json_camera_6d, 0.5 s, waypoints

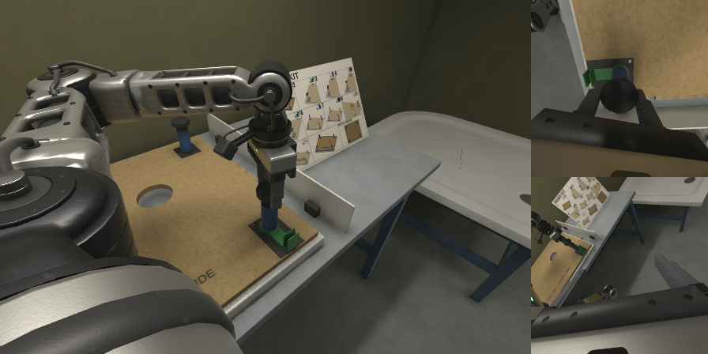R 362 146 -36, 0 -4 100, 96 27 1, 110. L 8 33 484, 0 79 62, -38 -57 73, 52. Base. Head 50 38. Camera 1230, 0 -79 -62
{"right": {"position": [0.362, 0.146, -0.036], "rotation": [0.274, -0.961, -0.040, 0.962, 0.273, 0.011], "gripper": 0.110}, "left": {"position": [0.008, 0.033, 0.484], "rotation": [-0.923, 0.240, -0.301, -0.384, -0.567, 0.729], "gripper": 0.052}, "base": [0.000, 0.000, 0.000], "head": [0.872, 0.664]}

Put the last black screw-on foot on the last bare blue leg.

{"right": {"position": [0.362, 0.146, -0.036], "rotation": [0.274, -0.961, -0.039, 0.962, 0.274, 0.011], "gripper": 0.110}, "left": {"position": [0.008, 0.033, 0.484], "rotation": [-0.981, 0.125, -0.150, -0.195, -0.609, 0.769], "gripper": 0.066}, "base": [0.000, 0.000, 0.000], "head": [0.872, 0.664]}
